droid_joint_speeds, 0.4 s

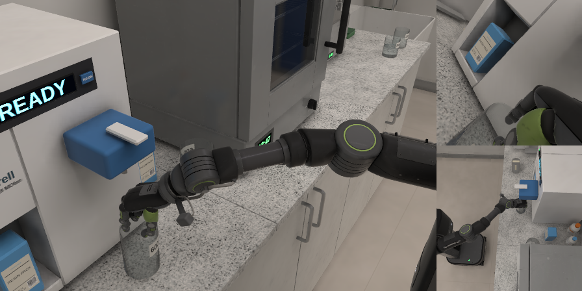R joints 103 -15 70 39 88 44 -142, 632 229 121, 17 8 -98, 88 43 19, 15, tips 19 29 111, 19 70 113, 6 50 71, -12 46 64, -26 44 58. Torso joints 781. Camera 117 624 747, 50 -67 -56, -81 -59 -1

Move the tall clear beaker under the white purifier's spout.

[-0.04, -0.01, -0.02, -0.02, -0.01, -0.02, 0.00, 0.16, 0.000, 0.008, 0.004, -0.001, -0.035, 0.018, 0.000, 0.000, 0.000, 0.000, 0.000, 0.000, 0.000, 0.000, 0.000, 0.000]
